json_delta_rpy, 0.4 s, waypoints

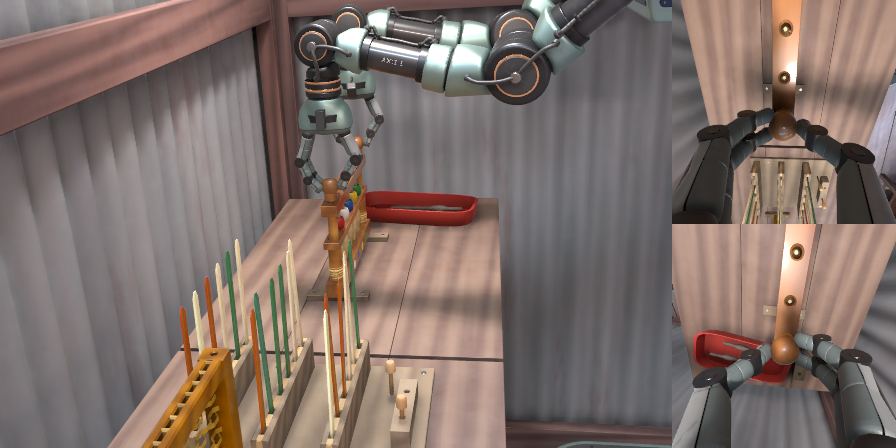R 617 -144 221, 0 0 -100, 98 18 0, 21, tips 0 -20 145, 12 18 146, -12 18 146. L 616 139 221, 0 0 -100, -100 2 0, 21, tips 0 20 145, 12 -18 147, -12 -18 146. Base. Camera 346 1371 613, 20 -92 -35, -98 -19 -7

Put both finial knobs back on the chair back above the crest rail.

{"right": {"position": {"x": 0.8, "y": 1.2, "z": -2.0}, "rotation": {"roll": 0.0, "pitch": 0.0, "yaw": -50.0}, "grip": 0.05, "thumb": {"thumb_x": 0.0, "thumb_y": 12.4, "thumb_z": -4.5}, "index": {"index_x": 0.0, "index_y": -9.6, "index_z": -3.0}, "middle": {"middle_x": 0.0, "middle_y": -9.1, "middle_z": -3.3}}, "left": {"position": {"x": 1.3, "y": 0.3, "z": -2.2}, "rotation": {"roll": 0.4, "pitch": -0.2, "yaw": -49.9}, "grip": 0.05, "thumb": {"thumb_x": 0.0, "thumb_y": -12.0, "thumb_z": -4.3}, "index": {"index_x": 0.0, "index_y": 9.5, "index_z": -3.1}, "middle": {"middle_x": 0.0, "middle_y": 8.4, "middle_z": -2.9}}, "base": {"forward": 0.1, "left": -0.1, "turn_left": 0.0}}
